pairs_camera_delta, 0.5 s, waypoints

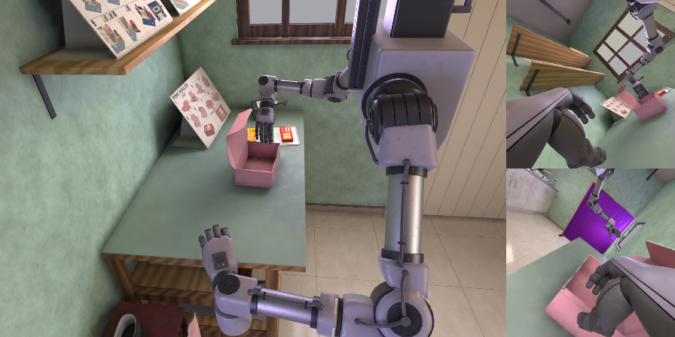R 70 -132 1479, 1 92 38, -13 38 -92, 41, tips 15 20 124, 23 77 125, 5 74 125, -13 75 121, -34 76 109. L -82 207 889, -19 6 98, 19 98 -3, 51, tips 15 -14 125, 24 -80 125, 5 -80 125, -14 -81 122, -35 -81 109. Base. Camera 1653, -4 -81 -58

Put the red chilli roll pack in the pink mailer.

R: position x=-1 y=-21 z=-11 rotation rx=+3.5 ry=+17.9 rz=+9.1 grip=+35 thumb thumb_x=+0 thumb_y=-18 thumb_z=+0 index index_x=+1 index_y=+16 index_z=+0 middle middle_x=+0 middle_y=+17 middle_z=+0 ring ring_x=-2 ring_y=+17 ring_z=+0 little little_x=-3 little_y=+12 little_z=+0 | L: position x=+0 y=+0 z=+0 rotation rx=+0.0 ry=-0.1 rz=+0.0 grip=-1 thumb thumb_x=+0 thumb_y=+0 thumb_z=+0 index index_x=+0 index_y=+0 index_z=+0 ring ring_x=+0 ring_y=+0 ring_z=+0 little little_x=+0 little_y=+0 little_z=+0 | base forward=+0 left=+0 turn_left=+0.0
